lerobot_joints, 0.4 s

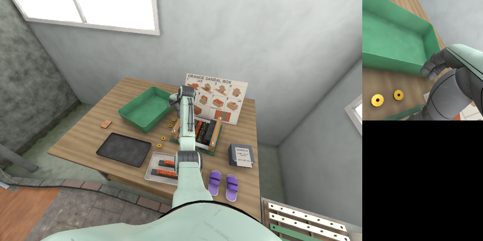R joints -28 41 72 14 -77 -24, 703 396 136, 4 -1 -100, 61 79 2, 94, tips 20 0 149, 30 114 150, 8 111 150, -13 48 80. Torso joints 633. Base. Head 28 48. Camera 100 37 811, 59 31 -74, 47 -88 0
{"j1.pos": -27.6, "j2.pos": 40.9, "j3.pos": 72.0, "j4.pos": 13.7, "j5.pos": -77.1, "j6.pos": -24.1, "grip.pos": 81, "thumb_x.pos": 19.6, "thumb_y.pos": -0.4, "thumb_z.pos": 148.9, "index_x.pos": 30.4, "index_y.pos": 113.6, "index_z.pos": 149.7, "middle_x.pos": 8.0, "middle_y.pos": 111.2, "middle_z.pos": 149.5, "ring_x.pos": -13.2, "ring_y.pos": 48.3, "ring_z.pos": 80.0, "t1.pos": 632.7, "forward.pos": 0.0, "left.pos": 0.0, "turn_left.pos": 0.0, "pan.pos": 27.9, "tilt.pos": 47.9}

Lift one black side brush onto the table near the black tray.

{"j1.pos": -20.8, "j2.pos": 41.6, "j3.pos": 70.8, "j4.pos": 30.3, "j5.pos": -88.7, "j6.pos": -57.7, "grip.pos": 75, "thumb_x.pos": 19.6, "thumb_y.pos": 1.5, "thumb_z.pos": 148.8, "index_x.pos": 31.3, "index_y.pos": 111.0, "index_z.pos": 149.9, "middle_x.pos": 8.0, "middle_y.pos": 111.4, "middle_z.pos": 149.7, "ring_x.pos": -13.2, "ring_y.pos": 48.3, "ring_z.pos": 79.0, "t1.pos": 632.7, "forward.pos": -0.1, "left.pos": 0.0, "turn_left.pos": 0.0, "pan.pos": 27.9, "tilt.pos": 47.9}
